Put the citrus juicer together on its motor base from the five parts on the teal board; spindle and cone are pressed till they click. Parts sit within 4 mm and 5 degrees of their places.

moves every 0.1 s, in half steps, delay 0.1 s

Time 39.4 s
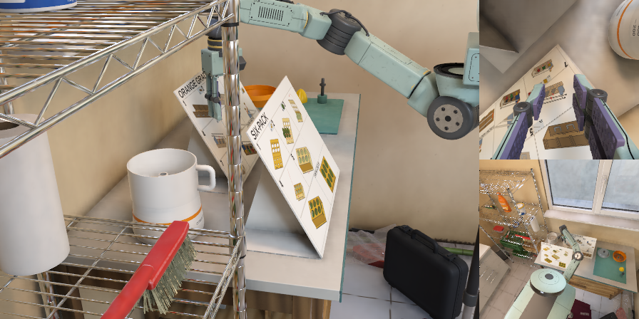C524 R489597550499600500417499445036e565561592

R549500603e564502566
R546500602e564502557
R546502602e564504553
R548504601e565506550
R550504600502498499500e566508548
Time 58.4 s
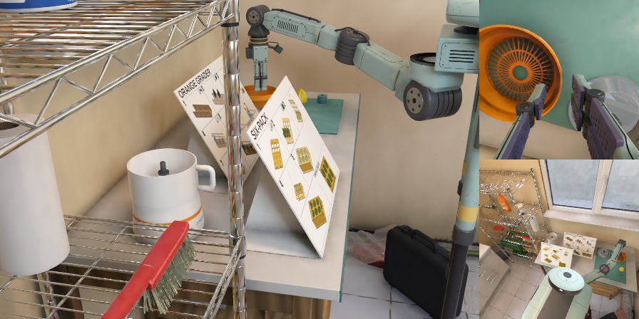C524 R514626703500600500512500401033e586584651

hold
hold
hold
R502514499
R503528497500500500490
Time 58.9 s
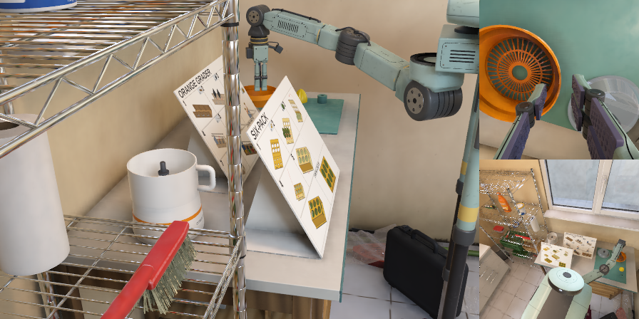C524 R514627703500600500512500401033e586584652

R503538497
R501538497500500500487
R500532500
R500522500
hold
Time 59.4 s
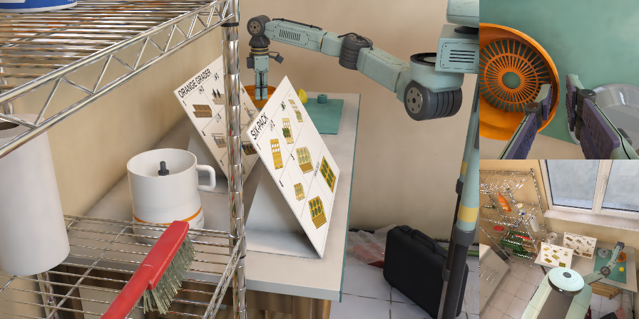C524 R515636703500600500512500401018e589589654

hold
hold
R500500500500500500482
hold
hold
hold
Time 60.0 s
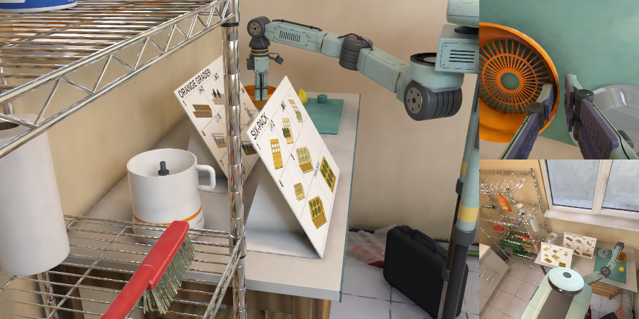C524 R515636703500600500512500401007e589589654

hold
hold
hold
hold
hold
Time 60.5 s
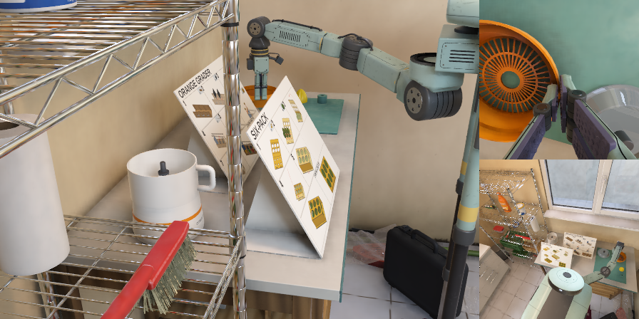C524 R515636703500600500512500401002e589589654

hold
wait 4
R502482499
R502462499
R502448490500496500500
R505444481500492500500e512468497
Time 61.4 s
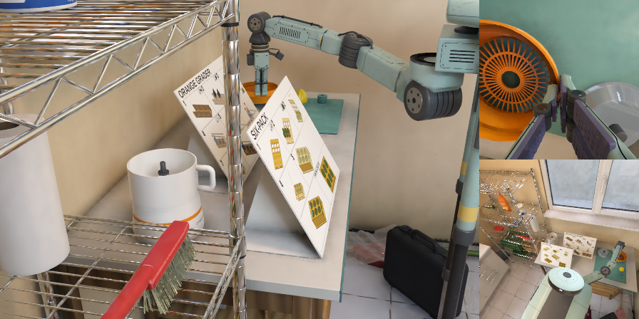C524 R515629702500600500513500401002e589586653

R511434469502490499500e524462500
R514426461500488500500e526460500
R513428459500486500500
R512436462500486500500
R508454473499490498500
